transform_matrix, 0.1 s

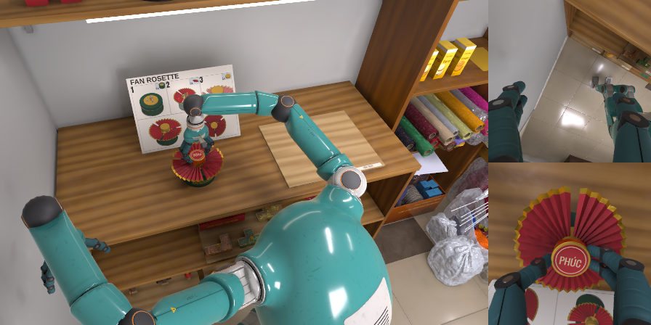R 576 -17 109, 0 1 -100, 23 97 1, 48, tips 0 -32 145, 12 32 146, -12 33 146. L 362 503 236, 0 0 -100, 0 -100 0, 126, tips 0 75 145, 12 -74 147, -12 -74 147. Base. Camera -184 494 1089, 47 -47 -74, -67 -74 5
right matrix: -0.973 0.229 -0.001 0.576 0.229 0.973 0.006 -0.017 0.002 0.006 -1.000 0.109; gripper: 0.048; thumb: 0.000 -0.032 0.145; index: 0.012 0.032 0.146; middle: -0.012 0.033 0.146
left matrix: 1.000 0.000 -0.001 0.362 0.000 -1.000 0.000 0.503 -0.001 0.000 -1.000 0.236; gripper: 0.126; thumb: 0.000 0.075 0.145; index: 0.012 -0.074 0.147; middle: -0.012 -0.074 0.147
base: 0.000 0.000 0.000

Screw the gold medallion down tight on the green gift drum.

right matrix: -0.746 0.666 -0.004 0.575 0.666 0.746 -0.004 -0.016 0.000 -0.006 -1.000 0.108; gripper: 0.033; thumb: 0.000 -0.006 0.137; index: 0.012 0.012 0.141; middle: -0.012 0.012 0.141
left matrix: 1.000 0.000 0.000 0.362 0.000 -1.000 0.000 0.503 0.000 0.000 -1.000 0.237
